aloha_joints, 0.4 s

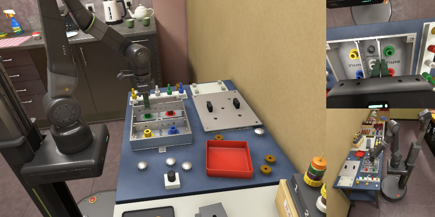R joints -28 20 115 0 45 28, 373 94 90, 0 0 -100, 0 100 0, 4. Torso joints 501. Base. Camera 438 -750 608, 0 84 -54, 99 -7 -10
[-0.491, 0.350, 2.007, 0.001, 0.781, 0.489, 0.03, 0.501, 0.000, 0.000, 0.000]

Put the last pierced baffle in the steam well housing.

[-0.491, 0.409, 2.032, 0.000, 0.696, 0.489, 0.00, 0.501, 0.000, 0.000, 0.000]
